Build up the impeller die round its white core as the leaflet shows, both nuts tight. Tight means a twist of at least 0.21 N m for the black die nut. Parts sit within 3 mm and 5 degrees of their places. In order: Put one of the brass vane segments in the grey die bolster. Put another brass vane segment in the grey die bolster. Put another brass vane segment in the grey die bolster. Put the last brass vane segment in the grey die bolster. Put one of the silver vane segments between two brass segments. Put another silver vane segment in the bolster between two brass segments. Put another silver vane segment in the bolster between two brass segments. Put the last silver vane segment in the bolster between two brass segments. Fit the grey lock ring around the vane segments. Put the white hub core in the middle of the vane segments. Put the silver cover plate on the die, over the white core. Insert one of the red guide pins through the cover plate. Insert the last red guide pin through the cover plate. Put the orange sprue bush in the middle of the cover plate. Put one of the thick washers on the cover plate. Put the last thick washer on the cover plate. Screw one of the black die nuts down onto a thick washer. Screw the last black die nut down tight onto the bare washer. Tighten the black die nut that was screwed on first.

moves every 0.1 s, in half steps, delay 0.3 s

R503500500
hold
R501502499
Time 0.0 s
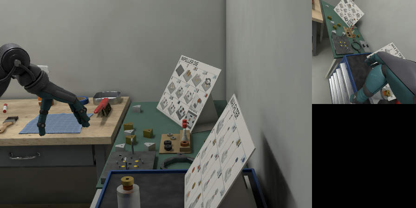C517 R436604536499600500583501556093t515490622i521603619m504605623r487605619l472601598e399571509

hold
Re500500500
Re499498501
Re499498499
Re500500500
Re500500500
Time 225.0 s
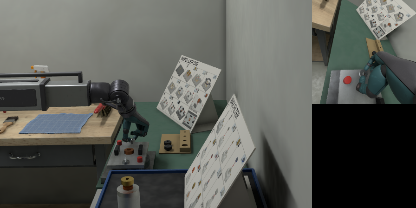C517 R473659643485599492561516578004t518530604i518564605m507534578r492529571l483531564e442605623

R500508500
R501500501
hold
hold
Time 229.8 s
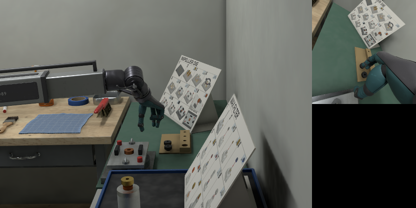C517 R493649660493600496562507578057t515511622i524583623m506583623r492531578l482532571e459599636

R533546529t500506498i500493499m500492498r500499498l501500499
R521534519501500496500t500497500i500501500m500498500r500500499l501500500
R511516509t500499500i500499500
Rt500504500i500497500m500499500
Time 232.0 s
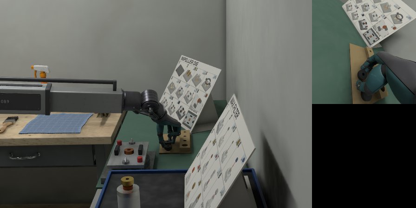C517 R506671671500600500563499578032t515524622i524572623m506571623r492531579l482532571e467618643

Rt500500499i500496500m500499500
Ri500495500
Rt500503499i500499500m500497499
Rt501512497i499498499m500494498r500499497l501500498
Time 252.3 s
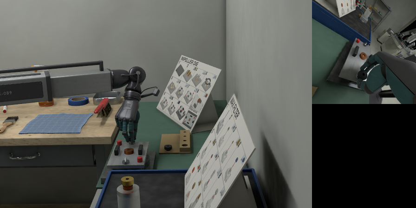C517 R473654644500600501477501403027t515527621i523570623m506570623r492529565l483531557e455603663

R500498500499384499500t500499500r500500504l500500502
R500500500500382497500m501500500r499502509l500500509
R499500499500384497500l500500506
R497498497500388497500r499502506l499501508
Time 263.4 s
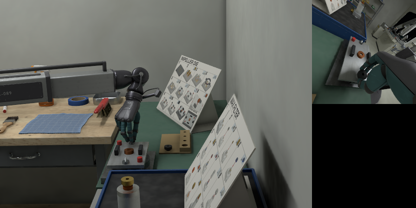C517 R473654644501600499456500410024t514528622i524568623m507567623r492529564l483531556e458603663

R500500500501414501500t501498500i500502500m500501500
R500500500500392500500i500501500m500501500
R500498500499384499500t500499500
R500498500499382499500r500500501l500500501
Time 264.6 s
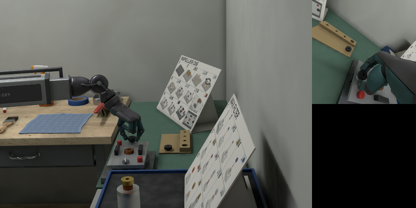C517 R472654644499600499600501493030t515525621i524570623m506570623r492530574l482531565e421603636

R504500499503386500500
R504500499503384500500l500500502
R504500499503384503500
R503500500501384504500
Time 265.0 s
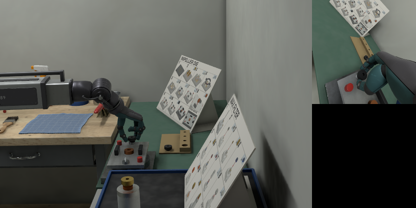C517 R472654643500600498572501569031t515525621i524570623m506570623r491531578l482532569e433603620

R503500500500384503500
R504500501500384503500
R504498501500384503500
R503498503501414504500
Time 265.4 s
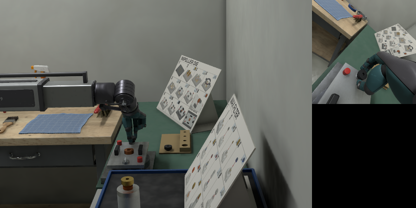C517 R473654643501600499493501600031t515525621i523571623m506570623r491532578l482532570e456603617

R501498501501460504500
hold
hold
R501500501499500501500i500499500
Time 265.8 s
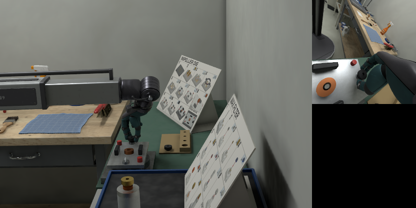C517 R473654643501600501430500571031t515525621i523571623m506570623r491532578l482532571e471603625

Rt500503500i500496500m500497500
R501502501500502500500t500504500i500495500m500496500
R501502501500504500500t500501500i500499500m500499500
R500500500500512500500t501507498i500496499m500497499r500499498l501500499
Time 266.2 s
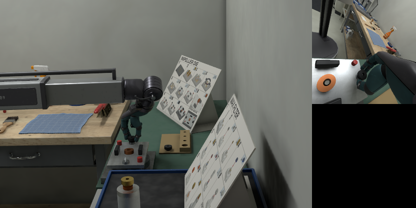C517 R473654643500600500429500570030t515525621i523570623m506570623r491532578l482532571e471603625

R500500500497550500500t501515495i499492498m500493497r500499496l501499496
R500500500499592501500t502518494i499490498m499491497l502499496
R500500500501612499500t502515495i499491498m499493497r500499496l502499496
R500500500501616499500t503518494i499490498m499492497r500499496l502500496
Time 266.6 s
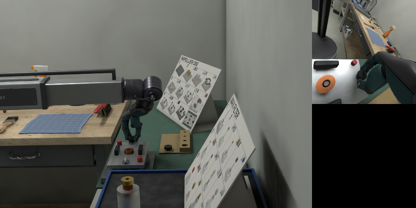C517 R473654643500600500436500577024t515528621i524567623m506567623r491531578l482532570e468603623

R499500501501616499500t503519493i498489497m500491496r500499496l501499496
R501500501501616499500t503520492i498489497r500499496l501499496
R500498503501616499500t503521493i498488497m500490497r500499496l501500496
R500498503500616497500r500499496
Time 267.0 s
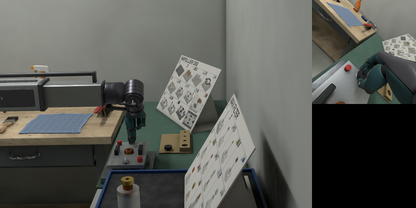C517 R473654643499600499502501600022t515530621i524567623m506566622r491530574l483531564e452603616

R500498503500614497500r500499496
R500498503500612497500t503517494i498490498m500492497r500499496l500500498
R501500504499610499500t503515495i498491498m500493498r500500496
R501500507499610499500t503511496i499493498m500495498l500501499
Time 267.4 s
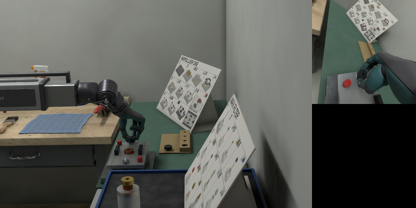C517 R473654643498600501584501554021t514530621i524566623m506566622r492529569l484530559e426603626

R503500506499612499500t502510497i499493499r500500497
R503500506499614499500t503509497r500500497
R504500504497616500500t503512496i498492498m500494498
R504500504497618500500
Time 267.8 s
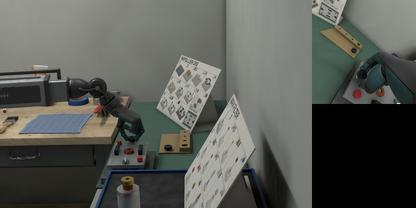C517 R472654643498600502599502484022t514530621i524567623m506567622r492528566l484531557e421603639

R504500504499616501500t503511497
R503500503499616501500t504513496
R504500501499616501500t504515495i499490498m500492497
R504500501500614503500t504516494
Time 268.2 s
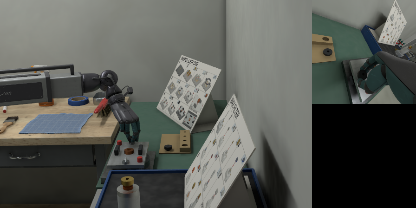C517 R473654643501600502542501409022t514529621i523567623m506567622r492528565l483531556e437603660

R504500501500578503500i499489498
Rt503516495
R501498501500506503500t504515496i498490498
Rt504514496m500492498
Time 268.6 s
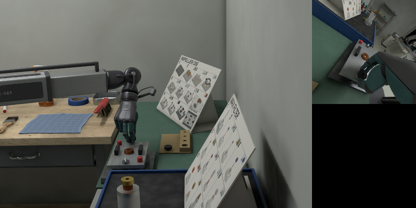C517 R473654644502600501468501405022t515530621i524567623m506566622r492528565l483531556e454603663

Rt503512496i498491498m500493498
Rt502510497i499493499m500495499
Rt501504499i500497499m500498499r500500499
Rt500499500i500500499m500500499r500499500l500499500
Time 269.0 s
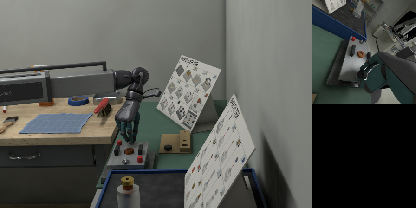C517 R473654644501600500455500411022t515530621i524567623m506567622r492528565l483531556e458603663

Ri500501500m500500499r499500500l500500499
Rm500501500r500500499l500501500
Rt500499500l500501500
Rt500498500i500502500m500502500
Rt500493500i499506500m500506500r500500503l500499504
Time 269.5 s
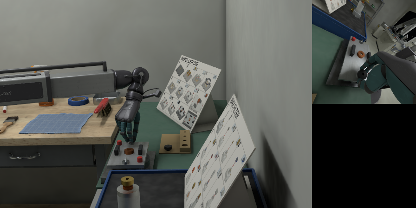C517 R473654644501600500455500411026t515528622i524569623m506568622r492528565l483531556e458603663

Rt500492500i499507500m500508500r500501506l500500505
Ri500505500m500505500l500500506
Ri500502500r499503506l500501509
Rr499502507l499501506
Rr499502506l499501507
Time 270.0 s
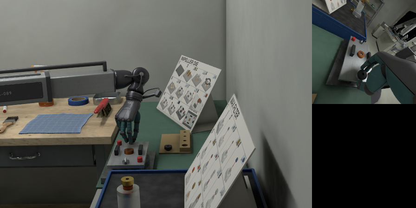C517 R473654644501600500455500411039t515521622i523575623m506576623r492529569l483531560e458603663

R503486500500492500500
R503468500500482500500l500501502
R508466506500470500500l500500502
R518478510500460500500
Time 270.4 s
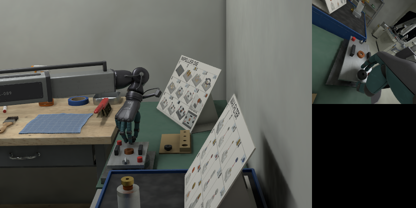C517 R473654644501600500455500411042t515520622i523576623m506576623r491531576l482532567e458603663

R529488513499448499500
R535496516499438499500
R537498518500434500500
R538498519500432500500
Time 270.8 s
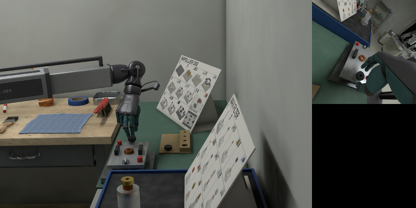C517 R476648645500600501480501402042t515520622i523576623m506576623r491532578l481532570e454598666

R541500519499432499500
R539500518499432499500
R539502518500432497500
R538502519500432497500
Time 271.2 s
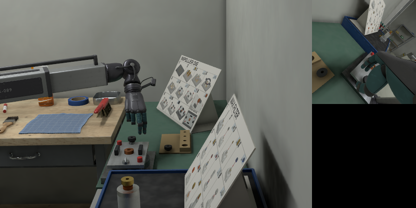C517 R483647648499600501523501403042t515520622i523576623m506576623r491532578l481532570e450597666

R538510519501432499500
R539520518501432499500
R539532515501432499500
R538540516500432497500
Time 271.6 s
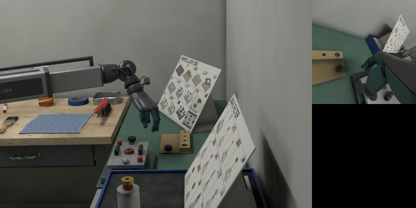C517 R491647653500600500568500427042t515520622i523576623m506576623r491532578l481532570e447598663

R538546516500434497500
R538550516501438499500
R531544512501450499500
R522534509501464499500
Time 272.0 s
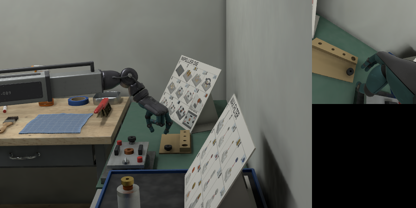C517 R500655657500600499597500477042t515520622i523576623m506576623r491532578l481532570e450605653

R513520504501480499500
hold
hold
R499518499501500501500
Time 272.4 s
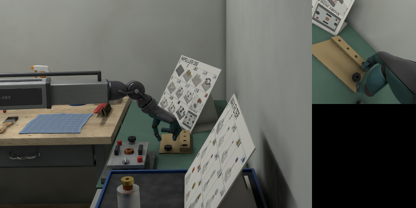C517 R506662659500600499600500508042t515520622i523576623m506576623r491532578l481532570e455610649

R497534497503500503500
R500536497
R501530499
R500518500
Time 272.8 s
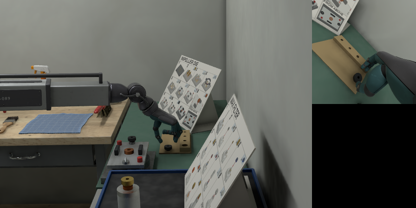C517 R506666659500600500599500512042t515520622i523576623m506576623r491532578l481532570e455614647

hold
hold
hold
Rt500503501i500494500m500497501
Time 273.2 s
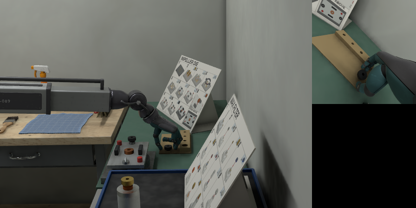C517 R506671659499600501599500511042t515520622i523576623m506576623r491532578l481532570e455618647

Rt500504501i500493500m500496501
Rt500504500i500492500m500495500
Rt500505500i500492500m500494500
Rt500505500i500492500m500494500
Rt500504500i500493499m500494500
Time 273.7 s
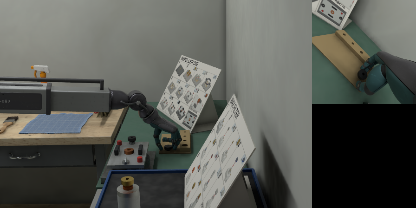C517 R506671659499600501599500511033t515523622i523570623m506572623r491532578l481532570e455618647

Rt500500499i500498500m500494500
Rm500494500
Rm500496500
Rt501510498i499495499m500498498r500499499l501500500
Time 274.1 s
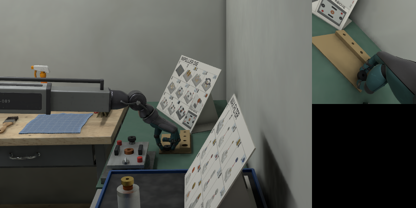C517 R506671659499600501599500511025t514525622i524564623m506565623r491532578l481532570e455618647

Rt502516496i499493498m500496497r500499496l502499496
Rt501514497i499494499
R500490497500498500500t501514497i499492499m500494498r500499496l502500496
R497472494500494500500m500493497r500499496l502500496
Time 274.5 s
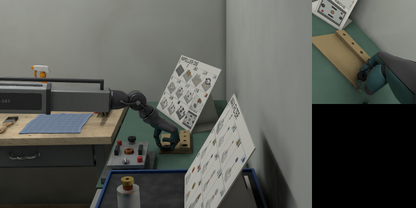C517 R506671659499600501599501511023t515526622i524564623m506564623r491531577l482531569e455618647

R490452481500482500500t501514496r500499496l501500496
R479436461500466500500r500499496l501499496
R470428446500452500500t501517495r500499496l501499496
R463426436500444500500t502518494i498492498m500493497r500499496
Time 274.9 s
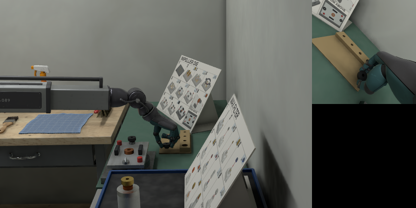C517 R505667658499600501599500515022t515526622i524563623m506563622r491530573l483531564e455615646

R460434430499438499500t502520494i498491498m499492497r500499496l500500498
R459448426496434499500t502519494i498490498r500500496
R457464424493432496500r500500496l500501499
R456480426490432490500r500500496l500501499
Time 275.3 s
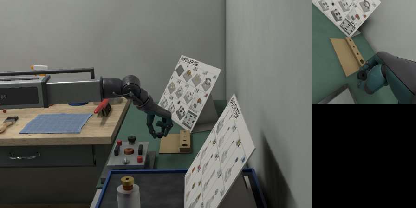C517 R497650644501600500583499556022t515526622i524563623m506563622r491529569l484530559e451600625

R456494426490432487500
R456502426492432489500
R456506423494430494500
R457510422499430504500
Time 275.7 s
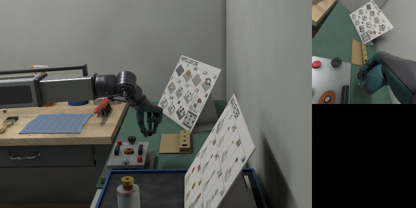C517 R487645628510599496545499589022t515526622i523563623m505563622r492529565l483531556e449595606

R462512423500432514500
R464512429498436518500
R470512440497446520500
R477510456495460518500
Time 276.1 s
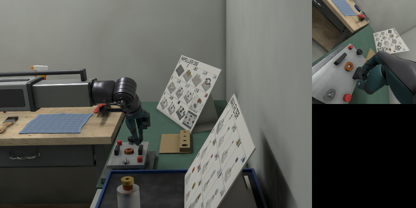C517 R478646611512599501495500600022t515526622i523563623m505563622r492529565l483531556e453596589

R488506473496474513500
R496504490
hold
hold
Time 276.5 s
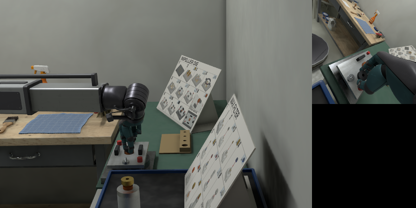C517 R472648601502600501466499594022t515526622i523563623m505563622r492529565l483531556e460598582

hold
R500502500499500501500
R496504499497500503500
R494506497496500504500
R494506497496500504500
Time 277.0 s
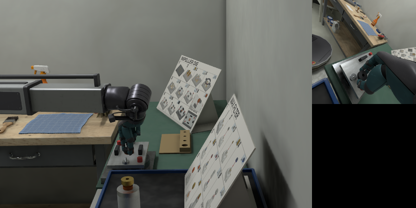C517 R472648600500600500463500593022t515526622i523563623m505563622r492529565l483531556e462598582

R494506497496500504500
R494506497497500506500
R496508499t501519494r500500498
R500510500499500501500
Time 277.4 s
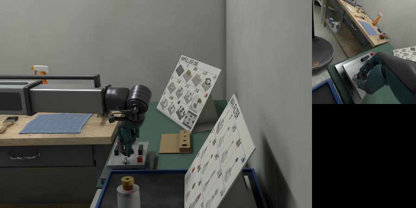C517 R470650599497600497463501593022t515526622i523563623m505563622r492529565l483531556e462599582

R501510501
R500510503
R500510503
R501500501
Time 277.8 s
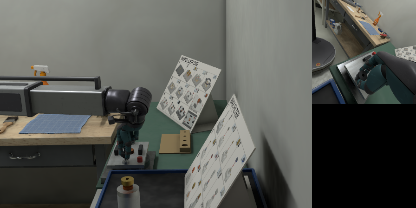C517 R470651599495600496463501593022t514526622i523563623m505563622r492528565l483531556e462601582

Rm501493498
hold
hold
hold
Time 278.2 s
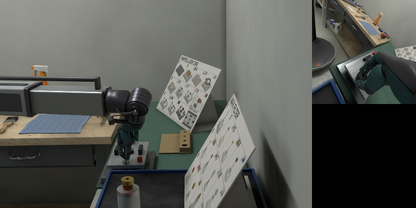C517 R470651599495600496463502593022t513526622i523562623m506563622r492528565l483531556e462601582

hold
R499498501
R499496501
R500496503
hold
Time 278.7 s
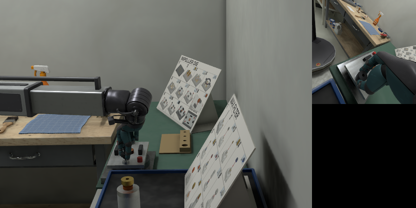C517 R470651599495600496463501593022t513526622i524562623m507563623r492528565l483531556e462601582

hold
hold
R501502501t504519494m499492497
R501504501
